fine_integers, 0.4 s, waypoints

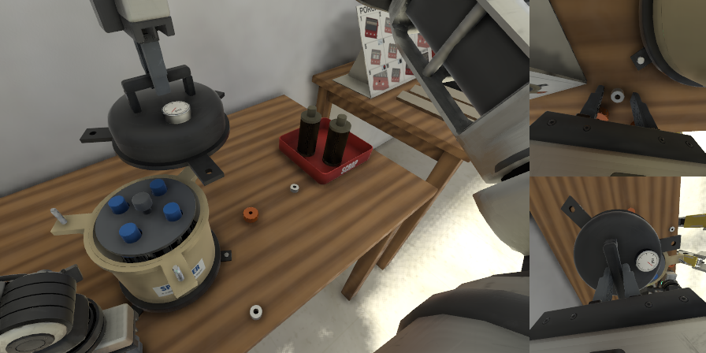R 516 -80 335, 0 0 -100, -99 -13 0, 18. L 305 123 13, 0 1 -100, -18 -98 0, 48. Base. Camera 112 -39 507, 62 -34 -70, -48 -88 0
51563,-7994,33466,23617,-20698,47,1782,30478,12267,1311,-31235,2884,52,4760,0,0,0

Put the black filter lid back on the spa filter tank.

43649,-57,30660,23639,-20667,-29,0,30469,12277,1355,-31237,2881,39,4760,9,-4,-1
